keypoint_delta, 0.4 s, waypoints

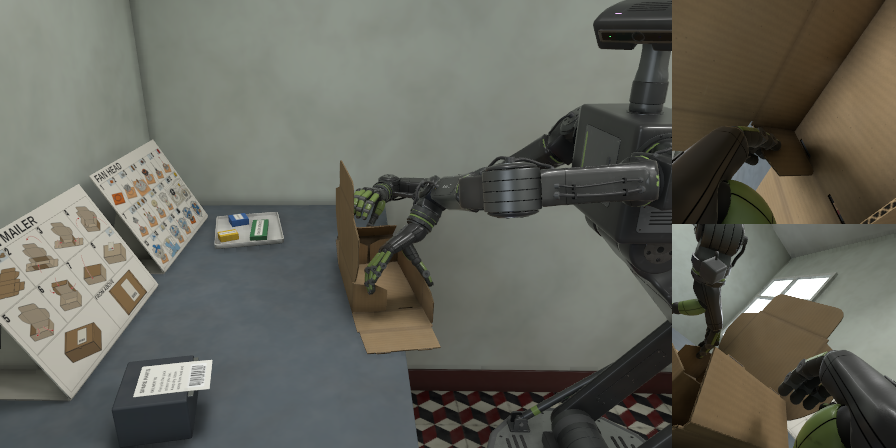R 71 509 1321, -39 60 -70, -19 -79 -58, 60, tips 15 9 124, 21 84 126, 4 84 125, -13 85 122, -27 83 111. L 130 546 1022, 9 90 -43, 99 -3 14, 96, tips 14 21 119, 22 -112 121, 3 -113 122, -12 -113 118, -28 -110 98. Base. Camera 605, -1 36 93, 100 2 0

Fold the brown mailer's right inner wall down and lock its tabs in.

R501514502497501500498492496t500499500i500500500m500500500r500500500l499503498 L498506499506496499507502499t501496501i486507501m514505500r500501500l499499499
